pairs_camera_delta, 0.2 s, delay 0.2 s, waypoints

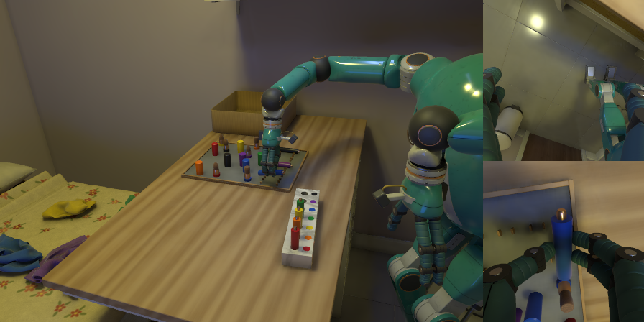R 101 31 1231, 2 94 34, -43 31 -85, 15, tips 0 -17 145, 12 15 146, -12 15 146. L 310 160 683, 4 90 44, -8 -43 90, 126, tips 0 75 145, 12 -74 147, -12 -74 147. Camera 1411, -4 -90 -44

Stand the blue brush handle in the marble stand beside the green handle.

R: position x=+9 y=-12 z=-42 rotation rx=-11.5 ry=+12.3 rz=-7.0 grip=-14 thumb thumb_x=+0 thumb_y=+9 thumb_z=-3 index index_x=+0 index_y=-7 index_z=-2 middle middle_x=+0 middle_y=-10 middle_z=-4 | L: position x=-1 y=+0 z=+1 rotation rx=+0.0 ry=-0.1 rz=-0.1
